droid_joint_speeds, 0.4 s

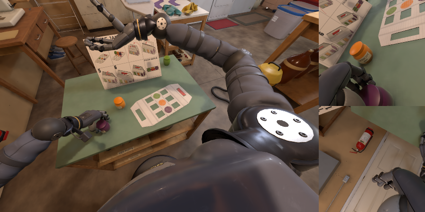R joints 74 48 -62 107 -61 27 -28, 573 -30 420, 33 78 53, 12 53 -84, 96, tips 15 -12 123, 21 106 124, 4 106 125, -13 107 122, -28 104 102. L joints 46 55 -64 127 51 -60 21, 434 126 52, 1 0 -100, -69 72 -1, 49, tips 15 -15 124, 21 -78 125, 4 -79 125, -12 -72 122, -28 -74 109. Torso joints 602. Base. Head -28 57. Camera 111 -33 560, 48 -25 -84, -46 -89 0

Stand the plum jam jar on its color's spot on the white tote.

[-0.16, 0.12, -0.03, -0.10, 0.90, -1.09, 1.32, 0.00, 0.000, 0.000, 0.000, 0.000, 0.000, 0.000, 0.000, 0.000, 0.000, 0.000, 0.000, 0.000, 0.000, 0.000, 0.000, 0.00, 0.00, 0.00, 0.00, 0.00, 0.00, 0.00, 0.64, 0.000, 0.000, 0.000, 0.000, 0.000, 0.000, 0.000, 0.000, 0.000, 0.000, 0.000, 0.000, 0.000, 0.000, 0.000, 0.001, 0.000, 0.000, 0.000, 0.00, 0.00]
